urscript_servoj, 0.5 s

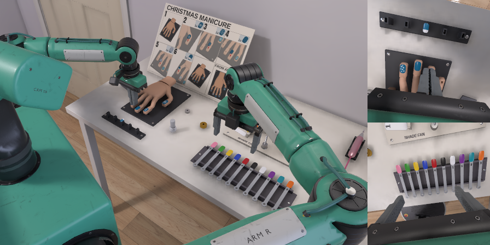R joints 97 20 -89 93 97 -93 57, 579 -16 142, 0 1 -100, 28 -96 -1, 110. L joints 81 76 -83 114 88 -90 -126, 492 418 52, -1 -1 -100, -27 96 0, 2. Torso joints 473. Base. Camera 63 -448 793, 45 59 -67, 79 -61 0
servoj([1.6910, 0.3475, -1.5505, 1.6244, 1.6867, -1.6155, 0.9979]) # right
rq_move(0) # right
servoj([1.4116, 1.3193, -1.4430, 1.9930, 1.5283, -1.5624, -2.2011]) # left
rq_move(250) # left
set_torso([0.473])
set_base([0.000, 0.000, 0.0000])

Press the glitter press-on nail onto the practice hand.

servoj([1.6902, 0.3436, -1.5512, 1.6166, 1.6871, -1.6164, 0.9941]) # right
servoj([1.3947, 1.3163, -1.4478, 1.9856, 1.5167, -1.5458, -2.2052]) # left
rq_move(241) # left
